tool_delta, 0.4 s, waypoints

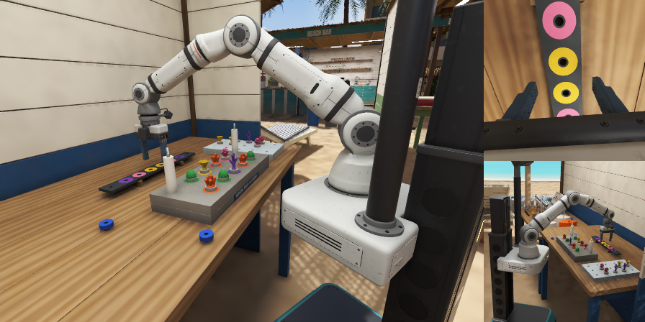R -319 250 833, 0 100 0, 92 0 -40, 75. Base. Camera 314, -1 31 95, 100 2 0

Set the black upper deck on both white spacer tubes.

R499501543 B500500500
